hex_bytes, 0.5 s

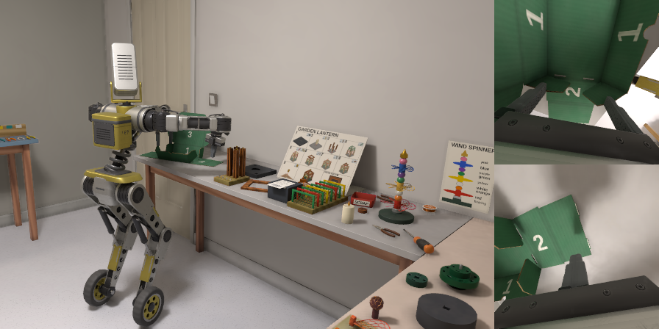R -183 556 2379, -15 98 9, 85 17 -50, 0. L -502 529 2561, -2 100 -3, -49 -3 -87, 109. Base. Camera 620, 1 25 97, 100 -4 0

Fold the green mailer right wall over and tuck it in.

7FA996A07800800800FFF800800800800800800000800800800
